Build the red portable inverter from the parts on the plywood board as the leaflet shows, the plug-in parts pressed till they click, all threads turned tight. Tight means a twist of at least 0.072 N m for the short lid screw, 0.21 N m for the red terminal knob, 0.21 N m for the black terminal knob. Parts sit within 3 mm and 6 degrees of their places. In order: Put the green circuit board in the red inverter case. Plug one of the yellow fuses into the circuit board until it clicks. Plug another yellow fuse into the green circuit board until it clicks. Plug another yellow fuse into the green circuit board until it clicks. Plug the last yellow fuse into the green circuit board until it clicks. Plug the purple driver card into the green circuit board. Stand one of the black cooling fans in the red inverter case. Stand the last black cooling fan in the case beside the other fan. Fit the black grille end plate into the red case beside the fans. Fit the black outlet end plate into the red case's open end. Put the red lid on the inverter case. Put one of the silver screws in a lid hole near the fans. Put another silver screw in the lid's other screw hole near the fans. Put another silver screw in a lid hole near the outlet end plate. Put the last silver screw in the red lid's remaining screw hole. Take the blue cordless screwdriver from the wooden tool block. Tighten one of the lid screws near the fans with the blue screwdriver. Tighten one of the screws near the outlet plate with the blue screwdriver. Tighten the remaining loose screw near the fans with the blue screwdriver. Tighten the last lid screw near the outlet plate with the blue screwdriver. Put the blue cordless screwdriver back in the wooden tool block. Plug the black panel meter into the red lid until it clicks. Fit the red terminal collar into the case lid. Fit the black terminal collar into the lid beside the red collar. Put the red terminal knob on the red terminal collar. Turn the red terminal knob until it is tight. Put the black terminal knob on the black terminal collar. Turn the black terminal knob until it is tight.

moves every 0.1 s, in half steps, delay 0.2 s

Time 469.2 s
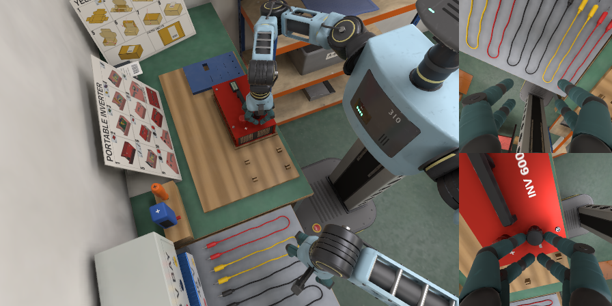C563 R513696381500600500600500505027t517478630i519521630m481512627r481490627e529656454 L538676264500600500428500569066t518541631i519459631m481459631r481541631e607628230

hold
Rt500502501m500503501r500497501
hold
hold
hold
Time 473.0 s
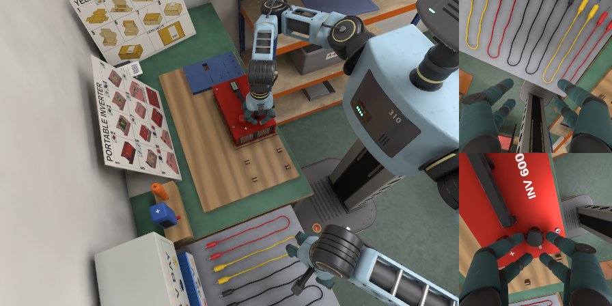C563 R513696381500600500600500505034t517474631i519524631m481516629r481485629e529655455 L538676264500600500428500569066t518541631i519459631m481459631r481541631e607628230

R502474501r500497501
R500466502
R500462500t500497500i500503500m500504500r500496500
R500458494r500496500
R503454487e479490481
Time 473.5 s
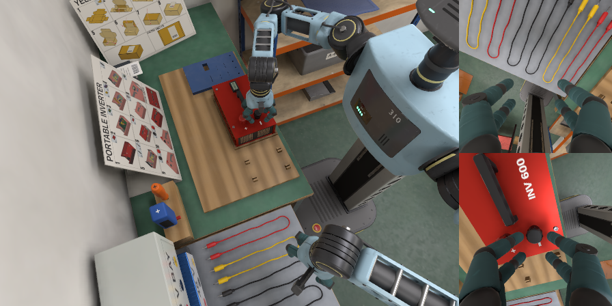C563 R513693381500600500600500505034t518475631i519525631m481524631r481476631e529655454 L538676264500600500428500569066t518541631i519459631m481459631r481541631e607628230

R504440476e468476471
R505424470e460460463
R504412466e458448455
R503412464e460448456
R503424470e470448464
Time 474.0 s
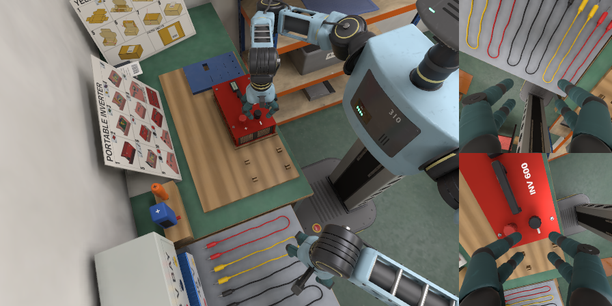C563 R513682378500600500600500505040t518472631i519528631m481528631r481472631e524651450 L538676264500600500428500569066t518541631i519459631m481459631r481541631e607628230

R504442476e479454472
R502460485e488466484
R502478493e496474493 Le500496500
R501490498
hold
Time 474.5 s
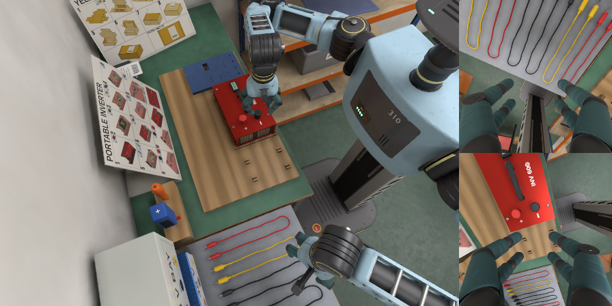C563 R514666372500600501600500505040t518472631i519528631m481528631r481472631e518640442 L538676264500600500428500569066t518541631i519459631m481459631r481541631e607628230

hold
hold
hold
hold
hold
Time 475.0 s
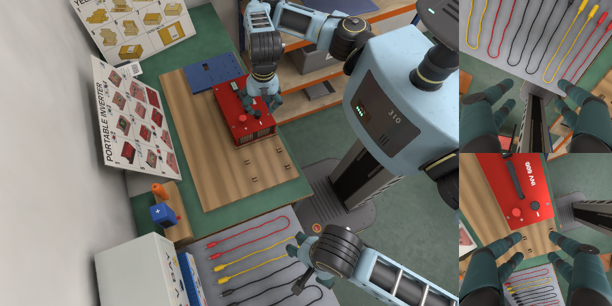C563 R514665371500600500600500505040t518472631i519528631m481528631r481472631e518638442 L538676264500600500428500569066t518541631i519459631m481459631r481541631e607628230

hold
hold
hold
hold
hold
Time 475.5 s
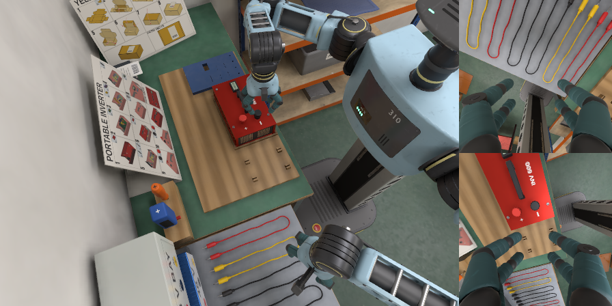C563 R514665371500600500600500505040t518472631i519528631m481528631r481472631e518638442 L538676264500600500428500569066t518541631i519459631m481459631r481541631e607628230

done
